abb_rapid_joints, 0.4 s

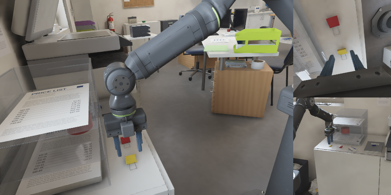R joints -89 66 51 0 63 89, 33 715 45, 0 0 -100, 0 -100 0, 51. Camera -398 756 411, 88 -22 -42, -27 -96 -7
MoveAbsJ [-89.0,66.3,50.7,-0.2,63.2,89.2], vmax, fine, tool0;
g_MoveTo 50.7;

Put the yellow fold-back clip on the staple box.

MoveAbsJ [-89.0,68.7,50.2,-0.2,61.1,89.1], vmax, fine, tool0;
